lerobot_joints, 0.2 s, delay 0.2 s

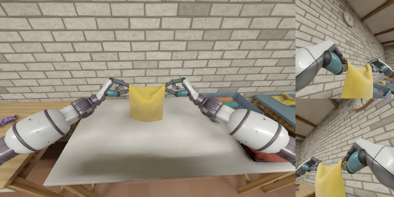R joints 55 59 -49 113 35 14 65, 686 -109 1181, 30 92 -27, 60 4 80, 0, tips 19 47 152, 25 69 154, 9 55 83. L joints 55 59 -49 113 34 15 66, 686 112 1180, 30 -92 -27, -60 4 -80, 0, tips 18 -47 153, 25 -66 155, 9 -55 84. Torso joints 518. Base. Head 0 38. Camera 174 0 1504, 79 0 -62, 0 -100 0
{"right_j1.pos": 54.8, "right_j2.pos": 58.9, "right_j3.pos": -49.0, "right_j4.pos": 113.0, "right_j5.pos": 35.1, "right_j6.pos": 14.4, "right_j7.pos": 65.1, "right_grip.pos": 0, "right_thumb_x.pos": 19.5, "right_thumb_y.pos": 47.5, "right_thumb_z.pos": 152.3, "right_index_x.pos": 24.7, "right_index_y.pos": 69.2, "right_index_z.pos": 154.2, "right_middle_x.pos": 8.6, "right_middle_y.pos": 55.0, "right_middle_z.pos": 83.4, "left_j1.pos": 54.6, "left_j2.pos": 59.2, "left_j3.pos": -48.9, "left_j4.pos": 112.9, "left_j5.pos": 34.3, "left_j6.pos": 14.6, "left_j7.pos": 66.2, "left_grip.pos": 0, "left_thumb_x.pos": 17.7, "left_thumb_y.pos": -47.0, "left_thumb_z.pos": 153.0, "left_index_x.pos": 24.8, "left_index_y.pos": -66.5, "left_index_z.pos": 154.9, "left_middle_x.pos": 8.5, "left_middle_y.pos": -54.6, "left_middle_z.pos": 83.9, "t1.pos": 518.2, "forward.pos": 0.0, "left.pos": 0.0, "turn_left.pos": 0.0, "pan.pos": -0.1, "tilt.pos": 38.0}

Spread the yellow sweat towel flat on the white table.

{"right_j1.pos": 55.2, "right_j2.pos": 60.5, "right_j3.pos": -46.2, "right_j4.pos": 118.3, "right_j5.pos": 46.4, "right_j6.pos": -5.7, "right_j7.pos": 74.4, "right_grip.pos": 0, "right_thumb_x.pos": 21.4, "right_thumb_y.pos": 50.4, "right_thumb_z.pos": 151.5, "right_index_x.pos": 24.8, "right_index_y.pos": 67.7, "right_index_z.pos": 153.7, "right_middle_x.pos": 8.7, "right_middle_y.pos": 55.1, "right_middle_z.pos": 84.2, "left_j1.pos": 55.7, "left_j2.pos": 61.1, "left_j3.pos": -47.0, "left_j4.pos": 118.3, "left_j5.pos": 45.9, "left_j6.pos": -5.3, "left_j7.pos": 75.5, "left_grip.pos": 0, "left_thumb_x.pos": 21.8, "left_thumb_y.pos": -51.6, "left_thumb_z.pos": 152.0, "left_index_x.pos": 25.8, "left_index_y.pos": -62.4, "left_index_z.pos": 153.9, "left_middle_x.pos": 8.5, "left_middle_y.pos": -54.6, "left_middle_z.pos": 83.3, "t1.pos": 518.3, "forward.pos": 0.0, "left.pos": 0.0, "turn_left.pos": 0.0, "pan.pos": -0.1, "tilt.pos": 38.0}
